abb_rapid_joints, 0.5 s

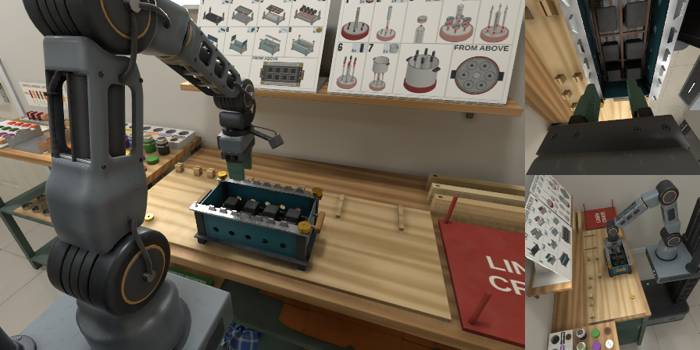R joints 2 10 117 0 53 84, 440 -11 199, 1 -1 -100, -100 -8 -1, 44. Torso joints 534. Base. Camera -120 -298 560, 79 32 -52, 36 -93 -3
MoveAbsJ [1.5,9.6,117.4,-0.4,52.7,83.8], vmax, fine, tool0;
g_MoveTo 44.4;
Set_torso [533.6];
Set_base [0.0,0.0,0.0];

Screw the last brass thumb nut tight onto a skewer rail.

MoveAbsJ [-10.3,10.3,122.0,-0.1,47.3,74.0], vmax, fine, tool0;
